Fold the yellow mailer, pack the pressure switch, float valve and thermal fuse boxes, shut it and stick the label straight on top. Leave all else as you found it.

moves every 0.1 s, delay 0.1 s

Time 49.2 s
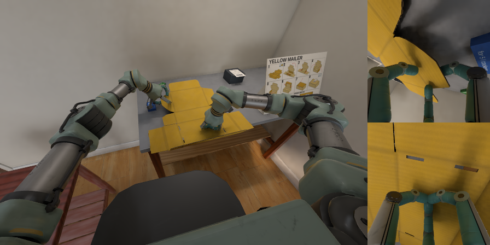C547 R532625360493597525491524403000t500491632i506502630m494503631e602565321 L475613405552576538418557496044t500530633i526485633m474485633e428566313

L506468478509517508500
Ri499502501 L505467475510520509500
L505471474509520509500
L505475473509520509500
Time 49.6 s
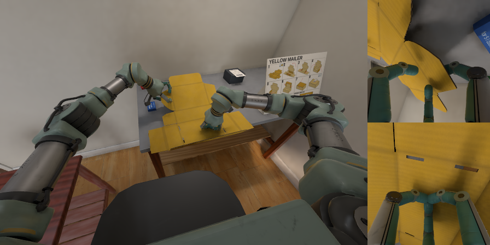C547 R532625360494597525491524403000t500491632i506502630m494503631e602565321 L477603398552577536415549519045t500530633i526485633m474485633e421563312

L505478472509520508500
Rm501501500 L505480471509520508500
L505480470509520507500
L506482469509520508500
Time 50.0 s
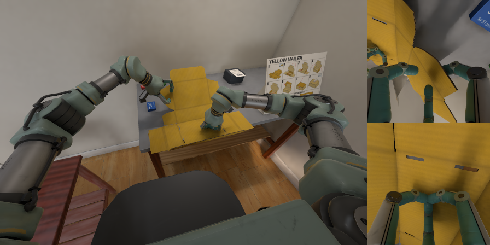C547 R532625360493597525491524403000t500491632i506502630m494503631e602565321 L479595388552579532418536544045t500530633i526485633m474485633e413559310

Ri500502501 L506483465508521508500
L507483462508521509500
L508484457507521509500
R500507498m501501500 L508486454506520509500
